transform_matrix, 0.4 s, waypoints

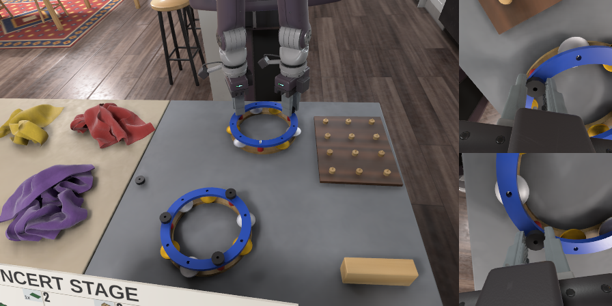R 264 -73 51, 0 0 -100, 94 34 0, 25. L 267 83 51, 0 0 -100, 80 -60 0, 24. Base. Camera 976 57 592, -68 -17 -71, -14 98 -10
right matrix: -0.344 0.939 -0.004 0.264 0.939 0.344 0.000 -0.073 0.001 -0.004 -1.000 0.051; gripper: 0.025
left matrix: 0.596 0.803 -0.002 0.267 0.803 -0.596 0.001 0.083 0.000 -0.002 -1.000 0.051; gripper: 0.024
base: 0.000 0.000 0.000

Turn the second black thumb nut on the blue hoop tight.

right matrix: 0.509 0.861 -0.004 0.265 0.861 -0.509 0.003 -0.073 0.000 -0.004 -1.000 0.051; gripper: 0.013
left matrix: 0.999 0.048 -0.001 0.268 0.048 -0.999 0.002 0.083 -0.001 -0.002 -1.000 0.050; gripper: 0.013
